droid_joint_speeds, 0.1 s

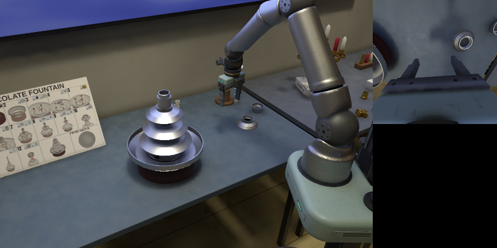R joints 60 32 0 104 0 43 -9, 295 -442 177, 0 0 -100, -78 -63 0, 82. Torso joints 505. Base. Camera 476 828 874, 0 -84 -54, -100 -1 1

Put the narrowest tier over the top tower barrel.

[0.34, 0.35, -0.02, -0.14, 0.03, -0.21, -0.38, 0.25, 0.000, 0.000, 0.000, 0.00]
